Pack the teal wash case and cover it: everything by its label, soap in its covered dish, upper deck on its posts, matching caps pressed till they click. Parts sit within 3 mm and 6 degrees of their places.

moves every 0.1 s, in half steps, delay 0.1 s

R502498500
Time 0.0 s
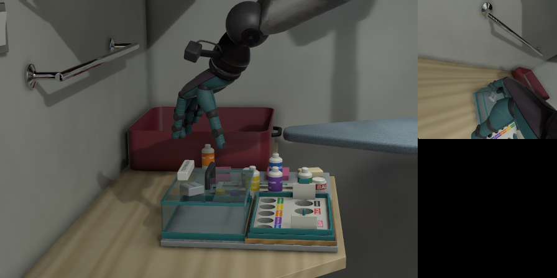C513 R496570564500600500432500573096t515488623i521606624m504606625r487607622l472604602e596482529

R502494500
R502482500e498486498
R504464500e498468498
R504446500e500450500
R504432500e502442502
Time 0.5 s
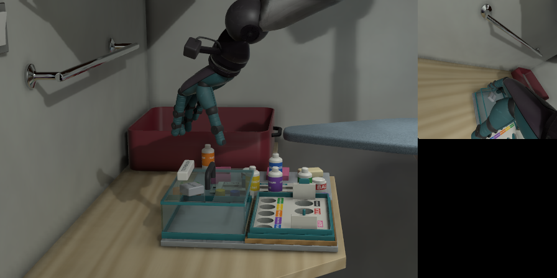C513 R495567564500600500432500573096t515488623i521606624m504606625r487607622l472604602e596480529

R504432500e502442502
R502436502e500446500
R502442500e498448498
R502444500e498448498
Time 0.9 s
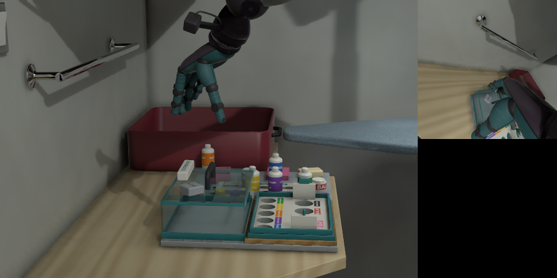C513 R496557564500600500432500573096t515488623i521606624m504606625r487607622l472604602e597470529

R502446500e498448498
R504450500e496450498
R504462500e494458496
hold
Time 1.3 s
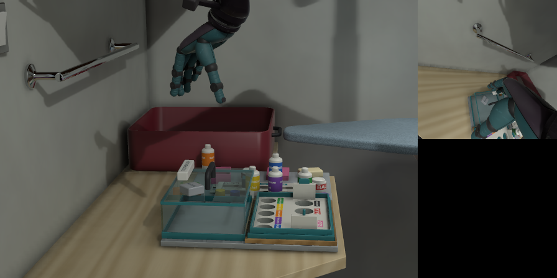C513 R495548564500600500432500573096t515488623i521606624m504606625r487607622l472604602e597462529

hold
hold
hold
hold
B504496506
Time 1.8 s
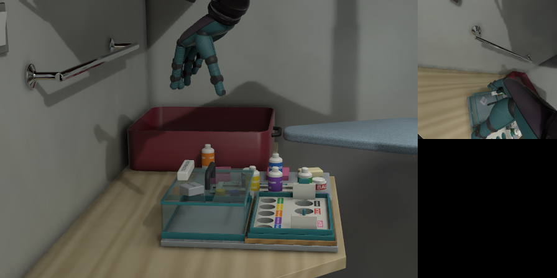C513 R496546564500600500432500573096t515488623i521606624m504606625r487607622l472604602e596458529

B512488517
B523478531
B533469543
R500498508 B540463552
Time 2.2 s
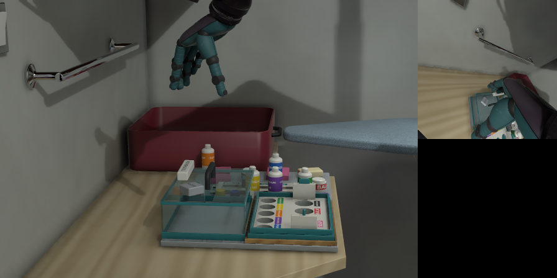C513 R496546562500600500429500570096t515488623i521606624m504606625r487607622l472604602e598458532

B543460557
B544460559
B543461557
B539465551
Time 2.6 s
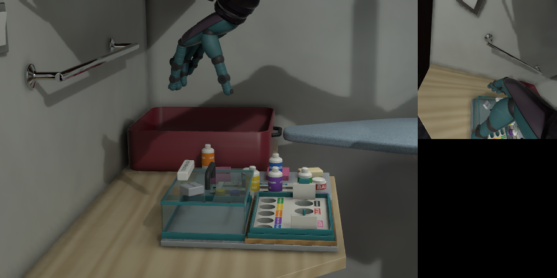C513 R497546560500600500418500557096t515488623i521606624m504606625r487607622l472604602e603458547

B531471542
B522479531
B512488518
hold
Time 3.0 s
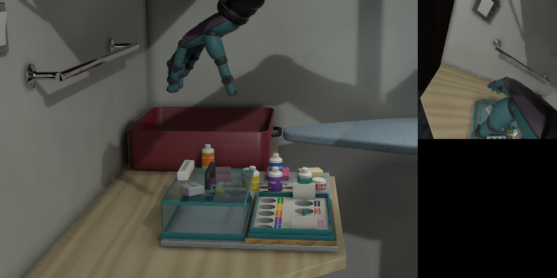C513 R497546558500600500411500546096t515488623i521606624m504606625r487607622l472604602e605458559

hold
hold
hold
hold
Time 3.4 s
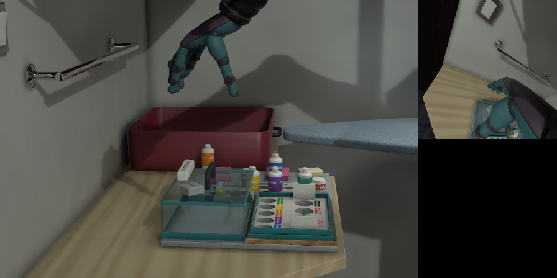C513 R498546556500600500410500545096t515488623i521606624m504606625r487607622l472604602e605458559

hold
hold
hold
hold
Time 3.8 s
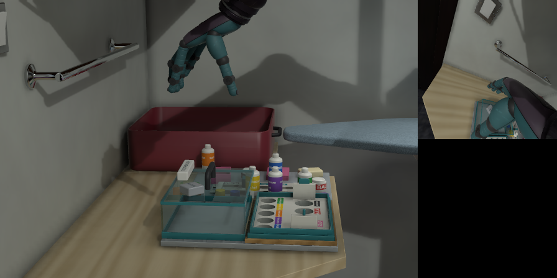C513 R498546557500600500411500545096t515488623i521606624m504606625r487607622l472604602e605458559

Ri501500500r500494501l500499500
Ri502500500m501500500r500467498l502482507
Rm502500500r502438474l505451500
Ri502500500m502500500r502444453l507437475
Rr503468451l505454452
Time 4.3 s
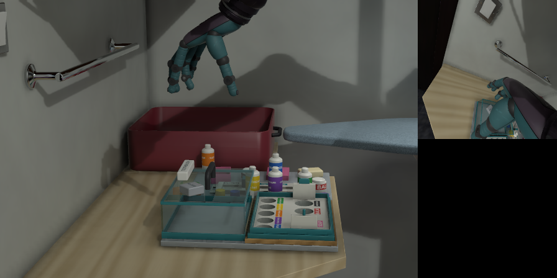C513 R498546557500600500411500545096t515488623i522605624m504606625r487586622l473594607e605458559

Rr502492471l503482460
Rr500499490l501500479
Rl501500496
R503500512t500510501i500486501m500489500r500501496l500501497
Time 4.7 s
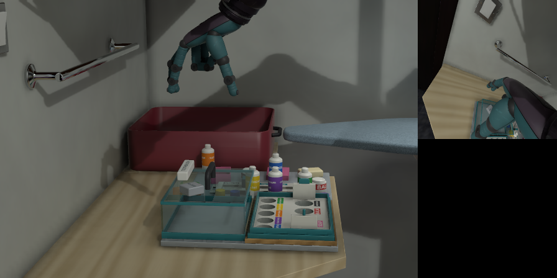C513 R498546557500600500411500545096t515488623i524605624m506606625r490540570l479538563e605458559

R505506530500498500500t500512501i500485501m500488500
R507516560500496500500t500513501m500488500l500501498
R508530592500492500500t500505500m500495500r500500499
R509540618500490500500t500502500m500499500
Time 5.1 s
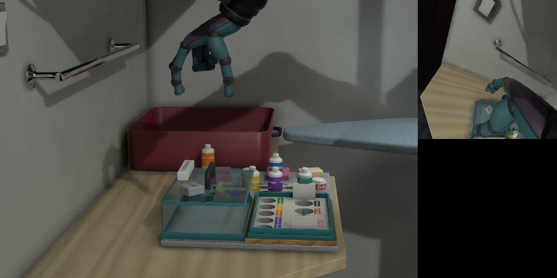C513 R498547561500600500410500544079t515499624i524591625m506595625r490541567l478539560e604457561

R510550634500488500500t500508501i500497501m500496500r500500498l500500499
R510552638500488500500t500503500i500499500m500499500r500500499l501500500
R512556640500488500500t500507500i500497500m500497500r500500498l500500499
R512556640500488502500t500497500i500502500m501500500r500500501l500500501
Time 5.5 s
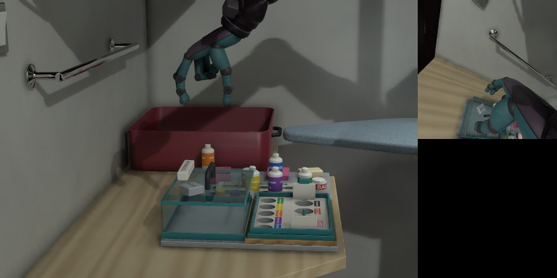C513 R499555580501600500408500538069t515505625i524589626m506591625r490540565l479539559e599453569

R512556640500488502500t500497500
R512556638500488502500
R512556638500488500500
R512558638498488500500m499500500
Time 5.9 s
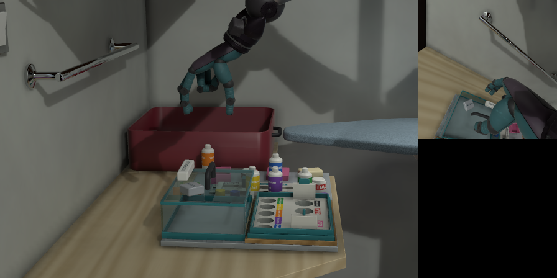C513 R500564603500600500405500532072t515503625i524591626m507591625r490540566l478539560e589450584

R512556638498488500500
R510556640498488502500
R512556640500488502500
R512558640500488500500
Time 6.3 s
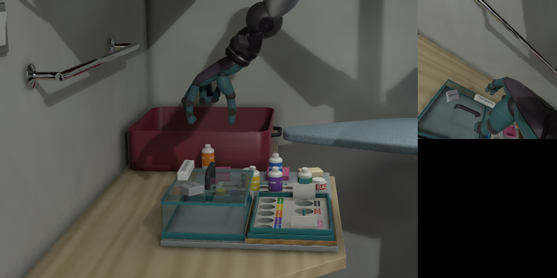C513 R502574625500600500403500525073t515503625i524591626m506591625r490540566l478539560e579450608

R510558638500488500500
R510558638500488500500
R510558640498488502500
R512560640498490502500
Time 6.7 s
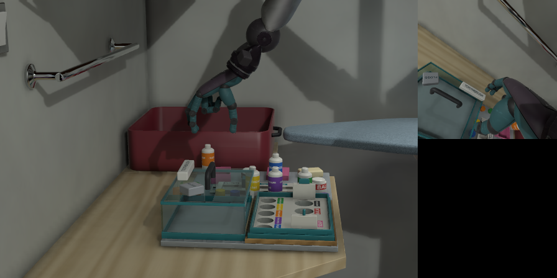C513 R503584647501600500402501518073t515503625i524591626m506591625r490540566l478539560e575456635

R512560640498490502500
R512560638500488502500
R512562638500488502500
R510562638500488502500
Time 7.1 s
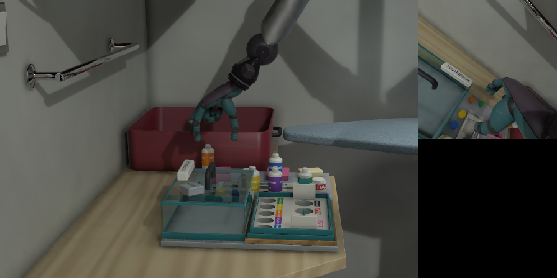C513 R505594669501600500401501512073t515503625i524591626m506591625r490540566l478539560e580468663

R510560636500490502500
R510554624500492502500
R510544598500494502500
R509532564
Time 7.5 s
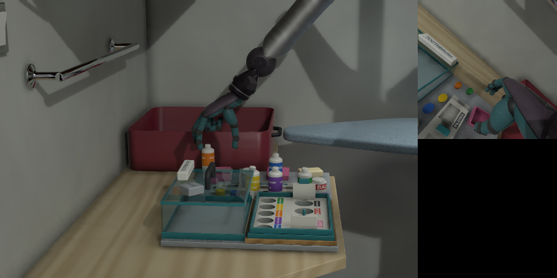C513 R506604690500600500400500505073t515503625i524591626m506591625r490540566l478539560e593487688

R506518534
hold
hold
hold
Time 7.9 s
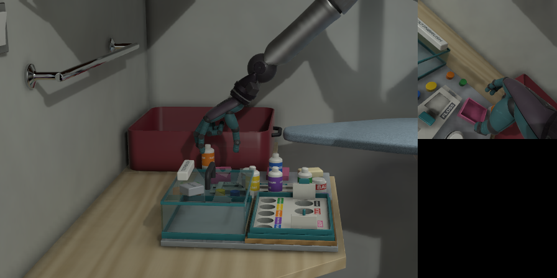C513 R507608699500600500400500504073t515503625i524591626m506591625r490540566l478539560e600497695

R502498498
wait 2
R502498496
R502496496
R502496496
hold
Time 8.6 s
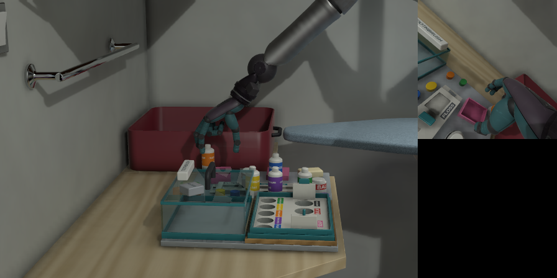C513 R507608698500600500400500504073t515503625i524591626m506591625r490540566l478539560e600497695

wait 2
R504504496
R504514496
R506536494
R506554494502500498500
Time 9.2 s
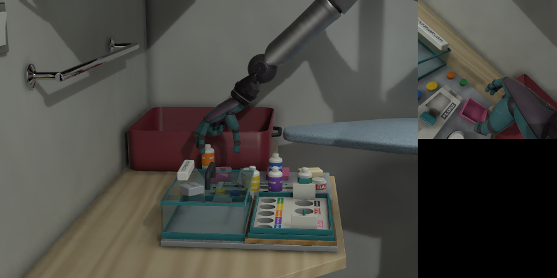C513 R507609698500600500400500504073t515503625i524591626m506591625r490540566l478539560e600497694

R506556494
R504544496
R504526498500500500500
hold
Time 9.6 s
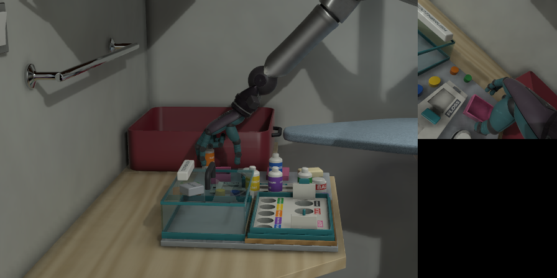C513 R507617697501600500400501504073t515503625i524591626m506591625r490540566l478539560e597502694

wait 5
R502498500
hold
hold
R500510500t500504500i500498500m500495500
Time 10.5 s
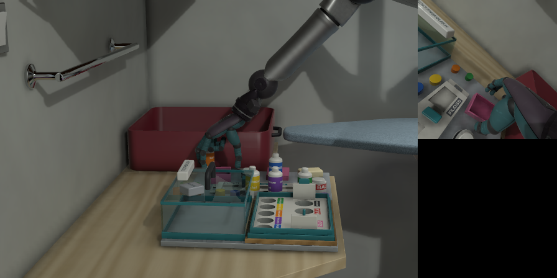C513 R508619697501600500400501504073t515503625i524591626m506591625r490540566l478539560e597504694

R500518502
R500526500m500495500
R502524500t500503500i500497500m500495500
R502516498t500503500m500495500
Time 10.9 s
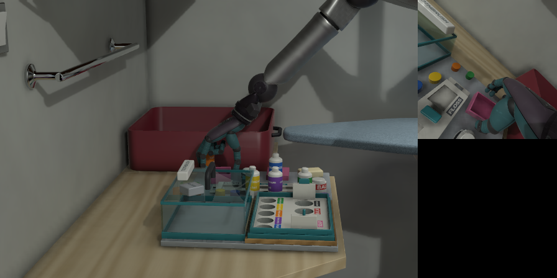C513 R507622697501600500400501504066t515507625i524589626m506586625r490540566l478539560e597507694

Rt500503500m500495500
Rt500503500i500497500m500495500
Rt500503500m500495500
Rt500504500m500495500
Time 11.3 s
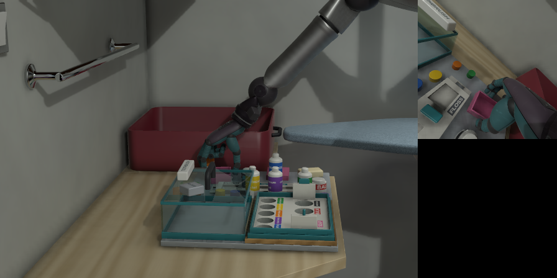C513 R507623697501600500400501504059t515509625i524586626m506580625r490540566l478539560e597508694

Ri500497500m501495500
Rt500504500i500496500m501495500
Rt500499500m500500499
Ri500496500
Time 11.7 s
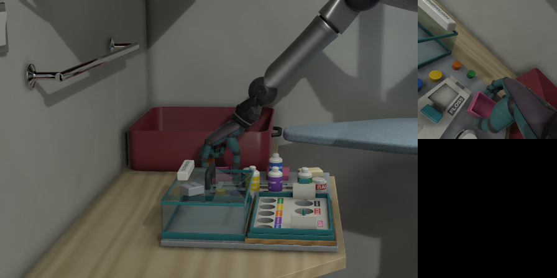C513 R507623697501600500400501504052t515512625i524582626m507576626r490540566l478539560e597508694

Ri500495500
Ri500494499
Ri500494500m500501501
Ri500494500
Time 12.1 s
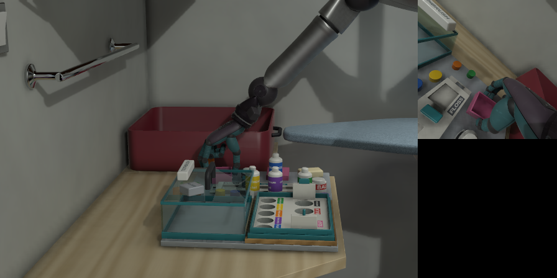C513 R507623697501600500400501504051t515510625i524576625m506577625r490540566l478539560e597508694

Rt500505500i500498500m500499500
Rt500512499i499497499m500495499r500500498l501500498
Rt501519498i499494499m500492498r500500497l501500497
Rt501518497i499491498m500493498
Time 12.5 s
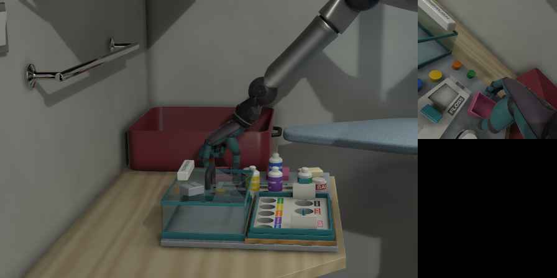C513 R507623697501600500400501504048t515512625i524575626m506576625r490540565l479539559e597508694

Rt502518497i499488498m500491498r500500497l501500497
R502488498m500490498r500500497
R502470496l501500498
R507442482500500502500t501519498r500500497l500500498
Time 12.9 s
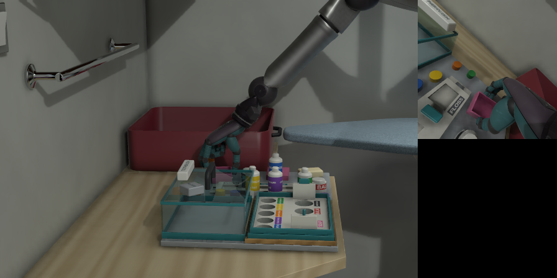C513 R507623697501600500400501504047t515513624i524574626m506575625r490540562l479539556e597508694

R516416461
R529406433m500492498r500500497l500500498
R540410408498502502500
R549424390r500501498l500501498
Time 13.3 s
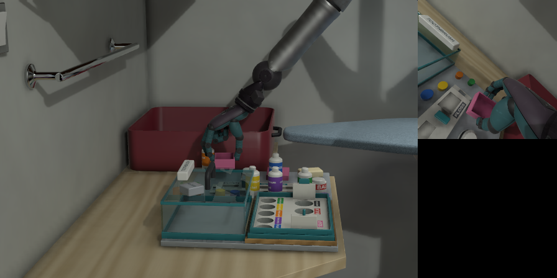C513 R510610691499600500400499503047t515512625i524574626m506574625r490540559l479539553e596494691

R553438379498504502500
R556452375498504502500
R556462373498506502500r499501499l500501499
R558472371e446428374
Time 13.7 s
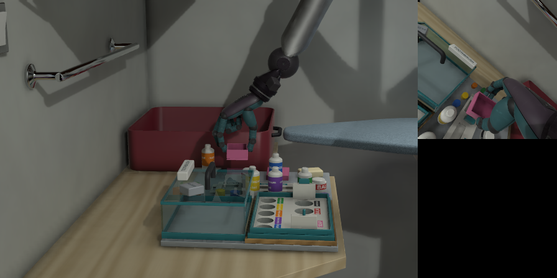C513 R518600671498600499400498505047t515512625i524574626m507575625r490541557l479540552e587472676

R558478369498504502500
R560486367498504502500t502520497r500501499l500501499
R560492367498504502500
R560500367498504502500
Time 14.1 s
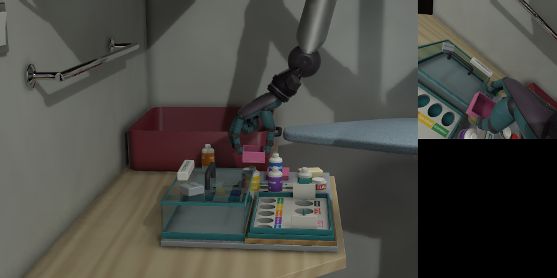C513 R527597649496600498400497508047t515512625i524574626m507575625r490542556l478542551e579462656

R560506369500504502500
R560514369500504502500
R560520369500504502500
R558528369498504502500
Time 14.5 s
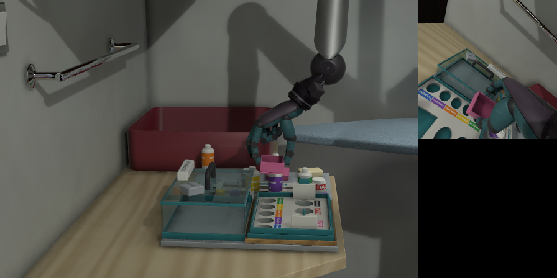C513 R535598631495600497401495510047t515513625i524574626m507575625r490542556l478542551e573461639

R556538373498504502500
R555552381
R549566392498502502500
R540572414500502502500
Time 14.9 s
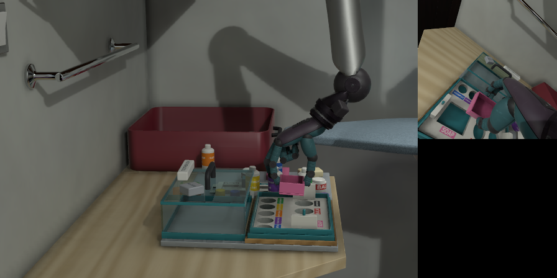C513 R544605607494600497401494512047t515513625i524574626m507575625r490542556l478542551e565468623

R527566445
R517548471
R510528490
hold
